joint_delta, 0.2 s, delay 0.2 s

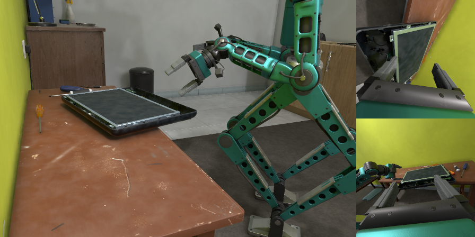R joints -2 20 -6 106 -82 58 -71, 426 -82 232, 38 92 -7, 92 -39 -7, 94. L joints -13 6 -11 120 -37 -70 -24, 419 290 142, 66 48 -58, 30 54 79, 91. Torso joints 31. Camera 70 1226 354, 32 -89 -33, -94 -35 4

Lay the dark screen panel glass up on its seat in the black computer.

L509479476568484431456503
